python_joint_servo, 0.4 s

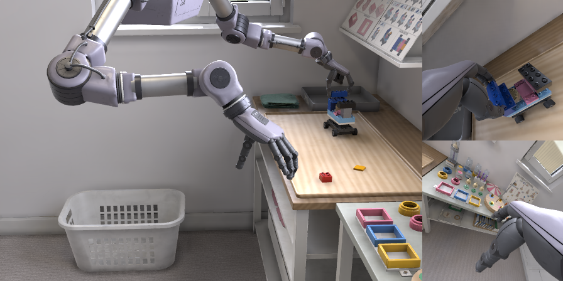R joints -24 51 126 27 -58 32, 397 -406 254, 0 0 -100, 100 0 0, 96, tips 15 -12 123, 26 105 124, 5 106 125, -16 106 122, -40 102 103. L joints 3 46 69 37 -42 17, 451 664 154, 0 0 -100, -89 -45 0, 57, tips 15 -12 124, 24 -84 125, 5 -84 125, -12 -43 55, -28 -41 51. Torso joints 736. Base. Camera 640 -1540 732, -29 90 -34, 95 31 -1
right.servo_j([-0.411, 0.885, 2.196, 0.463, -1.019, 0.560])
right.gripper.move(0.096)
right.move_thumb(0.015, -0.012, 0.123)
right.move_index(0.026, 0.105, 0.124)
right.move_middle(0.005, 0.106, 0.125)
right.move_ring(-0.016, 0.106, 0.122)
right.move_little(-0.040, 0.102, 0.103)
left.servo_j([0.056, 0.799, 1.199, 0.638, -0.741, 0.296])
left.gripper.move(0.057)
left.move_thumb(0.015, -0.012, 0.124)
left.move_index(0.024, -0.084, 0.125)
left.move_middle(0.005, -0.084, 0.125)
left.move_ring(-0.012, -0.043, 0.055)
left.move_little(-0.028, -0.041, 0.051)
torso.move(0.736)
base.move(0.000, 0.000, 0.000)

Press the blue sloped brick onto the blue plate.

left.servo_j([0.042, 0.799, 1.197, 0.650, -0.711, 0.286])
left.gripper.move(0.042)
left.move_thumb(0.020, -0.055, 0.111)
left.move_index(0.022, -0.060, 0.121)
left.move_middle(0.005, -0.062, 0.120)
